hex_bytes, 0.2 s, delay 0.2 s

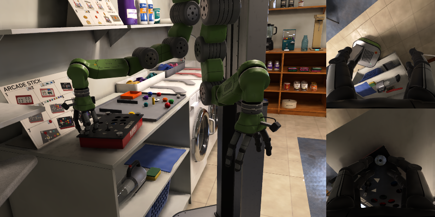R -341 405 1069, 0 100 0, -73 0 68, 33, tips 19 -24 147, 18 25 147, -18 23 146, -18 -24 146. L 247 402 758, 0 100 0, -81 0 -58, 126, tips 18 74 147, 18 -74 147, -18 -74 147, -18 74 147. Base. Camera 477, -1 29 96, 100 5 0

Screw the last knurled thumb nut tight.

7FF8017E67FF7FC893E278008367FA8007B58008007B87FF800847800800800800800800800000800800800800800800800800800800800800800800800
